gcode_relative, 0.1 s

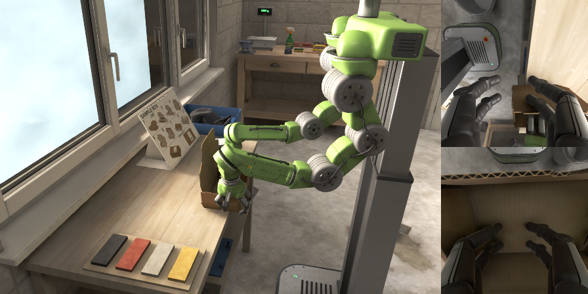R 475 -36 20, 14 0 -99, 0 100 0, 38, tips 18 -27 147, 18 27 146, -18 28 147, -18 -28 146. L 394 204 92, -1 -37 -93, 100 -4 1, 44, tips 19 30 147, 18 -30 147, -18 -31 147, -18 28 146. Base. Camera 190 1238 822, 22 -88 -43, -97 -24 0

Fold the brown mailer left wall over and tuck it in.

T1 G91 G1 X0.0 Y0.0 Z0.0 A0.0 B0.0 C0.0 S49.3
T2 G91 G1 X11.6 Y-4.7 Z2.8 A-0.2 B0.6 C2.2 S44.4
